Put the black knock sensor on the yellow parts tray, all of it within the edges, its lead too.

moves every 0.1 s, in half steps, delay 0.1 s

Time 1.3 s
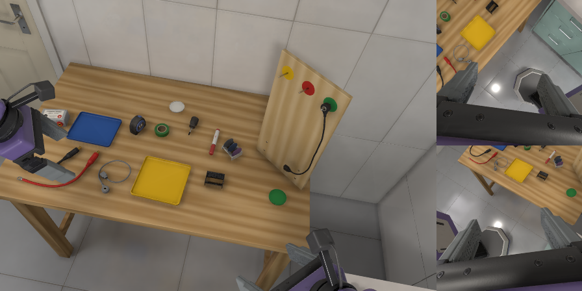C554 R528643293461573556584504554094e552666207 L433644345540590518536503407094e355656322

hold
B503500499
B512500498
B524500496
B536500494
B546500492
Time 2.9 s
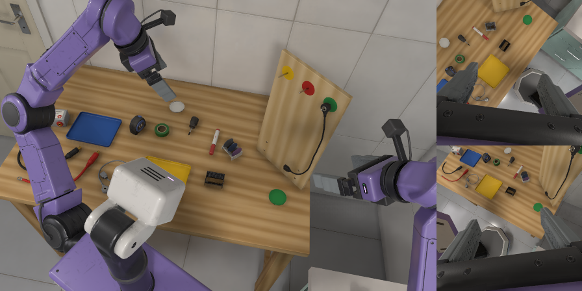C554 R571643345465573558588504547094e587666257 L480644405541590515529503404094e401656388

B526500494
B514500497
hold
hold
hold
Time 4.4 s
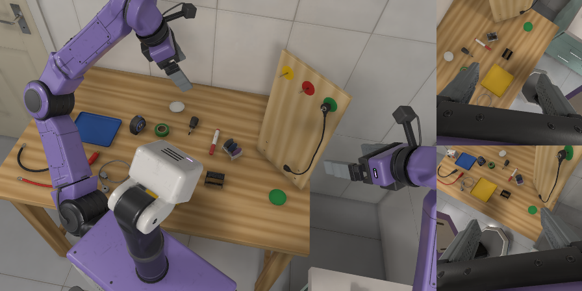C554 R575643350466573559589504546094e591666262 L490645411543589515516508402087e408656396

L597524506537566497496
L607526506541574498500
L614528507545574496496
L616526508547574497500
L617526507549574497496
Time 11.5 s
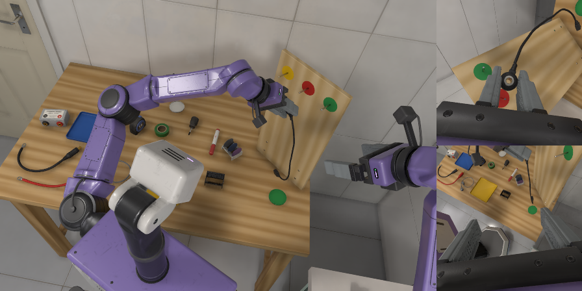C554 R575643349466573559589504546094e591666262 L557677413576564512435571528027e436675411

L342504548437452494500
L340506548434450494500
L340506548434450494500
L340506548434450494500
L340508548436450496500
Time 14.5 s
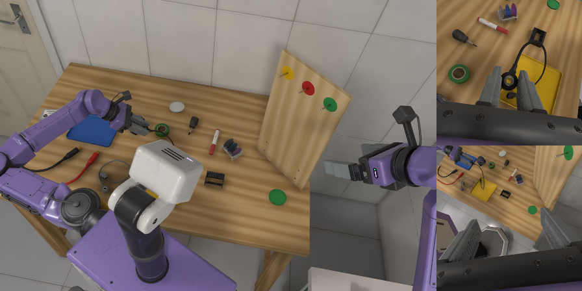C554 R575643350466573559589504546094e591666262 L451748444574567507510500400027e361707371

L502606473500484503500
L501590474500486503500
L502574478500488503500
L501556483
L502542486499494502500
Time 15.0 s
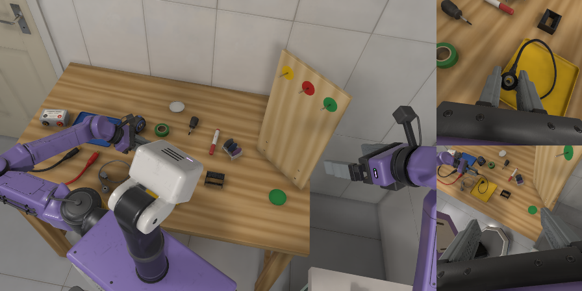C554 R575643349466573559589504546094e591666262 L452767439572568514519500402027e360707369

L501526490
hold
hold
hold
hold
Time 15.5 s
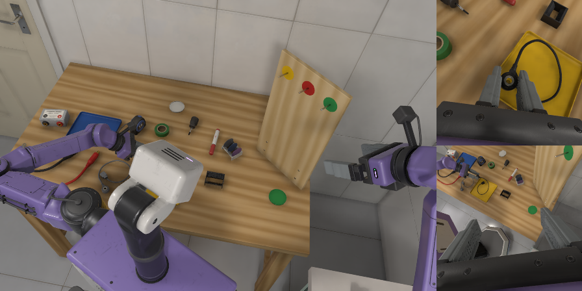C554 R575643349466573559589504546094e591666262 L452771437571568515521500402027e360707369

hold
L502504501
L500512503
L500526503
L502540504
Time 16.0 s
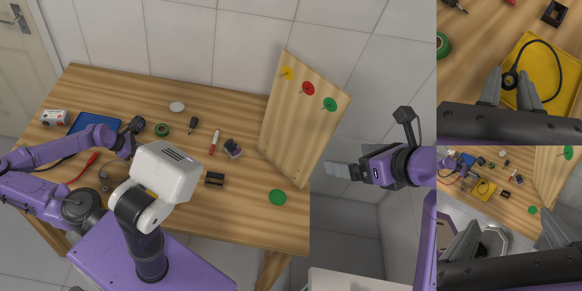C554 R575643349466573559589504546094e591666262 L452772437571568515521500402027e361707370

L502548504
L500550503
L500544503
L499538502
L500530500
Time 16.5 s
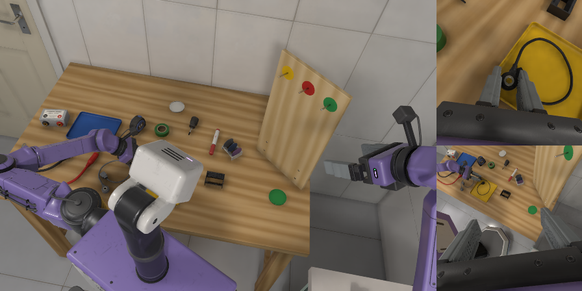C554 R575643350466573559589504546094e591666262 L452781438571568515521500402027e362708374

L500524500
L500516500
L500508500
hold
hold
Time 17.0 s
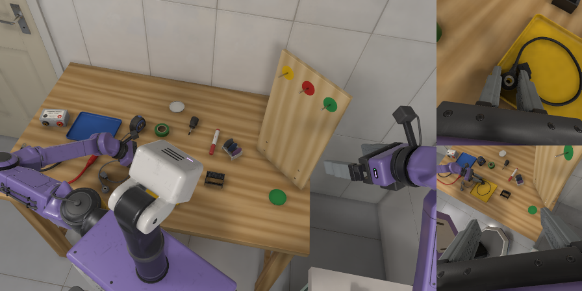C554 R575643349466573559589504546094e591666262 L452785438571568515521500402027e363709375

hold
L498500499500500500510
L497500497500500500507
L493492496
L485478496500500500506
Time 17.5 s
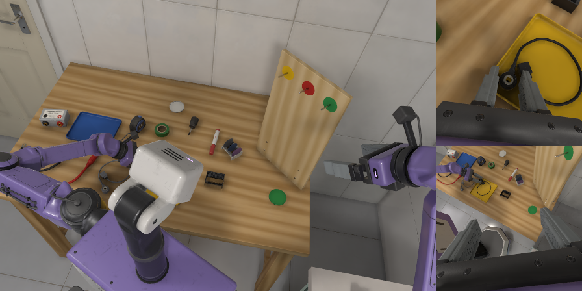C554 R575643349466573559589504546094e591666262 L452785438571568515521500402034e363709375

L471456494e482490462
L457436490500498500526
L441418487
L428404484500500500522
L423400483
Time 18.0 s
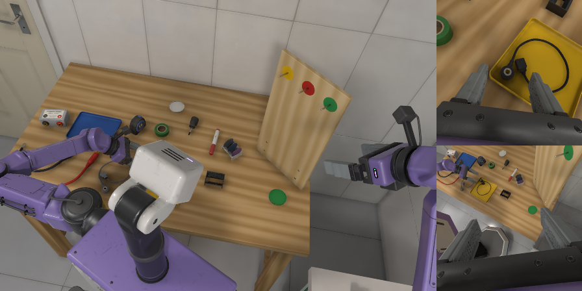C554 R575643349466573559589504546094e591666262 L443773436571568516522500402087e358707363

L423404483500502500507
L439424485
L455444491
L475468495
hold
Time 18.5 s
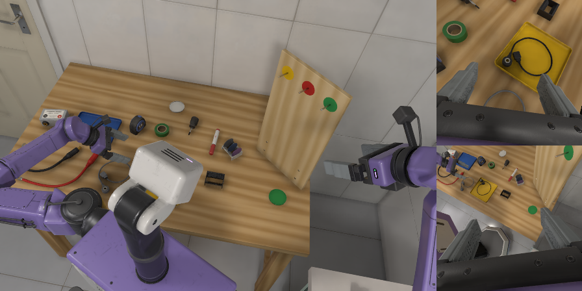C554 R575643349466573559589504546094e591666262 L432759434571568516521500402094e356706351

hold
hold
hold
hold
hold
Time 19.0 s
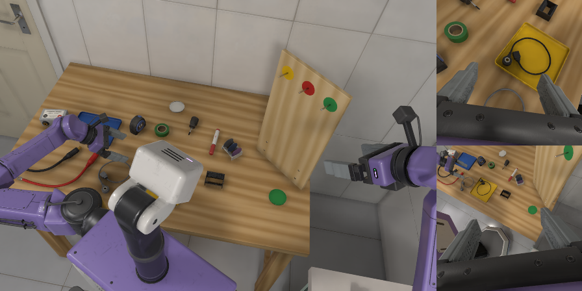C554 R575643349466573559589504546094e591666262 L431758434571568515521500402094e356706351

hold
hold
hold
hold
hold
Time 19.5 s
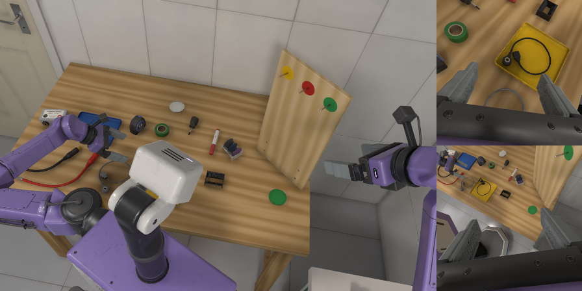C554 R575643349466573559589504546094e591666262 L431758434571568515521500402094e356706351

done
